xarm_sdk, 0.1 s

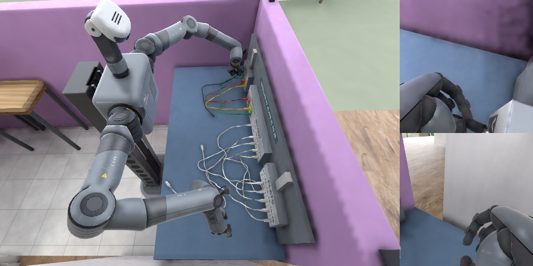R 443 -482 143, 40 11 -91, 9 -99 -8, 6, tips 17 31 108, 25 62 109, 6 44 75, -13 40 66. L 621 507 69, 55 -6 -84, 62 -64 45, 0, tips 11 -39 107, 24 -49 110, 6 -45 64, -14 -43 57. Base. Camera 364 -569 984, -3 53 -85, 100 -1 -4
right.set_servo_cartesian([443.2, -482.1, 142.7, -175.2, -24.1, 3.2])
right.set_gripper_position(53)
right.move_thumb(17.3, 30.6, 107.7)
right.move_index(25.3, 62.1, 108.8)
right.move_middle(5.6, 44.1, 74.7)
right.move_ring(-13.1, 39.9, 66.2)
left.set_servo_cartesian([621.2, 506.9, 68.6, 151.5, -18.1, 53.6])
left.set_gripper_position(0)
left.move_thumb(11.1, -39.5, 106.6)
left.move_index(24.1, -49.4, 109.6)
left.move_middle(5.6, -44.7, 63.7)
left.move_ring(-13.6, -43.3, 56.6)
base.move(0.0, 0.0, 0.0)

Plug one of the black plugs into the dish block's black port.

right.set_servo_cartesian([443.6, -482.3, 142.4, -175.2, -24.1, 3.2])
right.set_gripper_position(51)
right.move_thumb(17.2, 30.3, 107.6)
right.move_index(25.1, 62.6, 108.5)
right.move_middle(5.6, 43.5, 74.1)
right.move_ring(-13.3, 39.7, 66.0)
left.set_servo_cartesian([627.8, 505.6, 70.1, 151.6, -18.1, 53.5])
left.move_thumb(19.6, -53.7, 98.9)
left.move_index(23.2, -34.0, 96.9)
left.move_ring(-13.5, -43.4, 56.6)
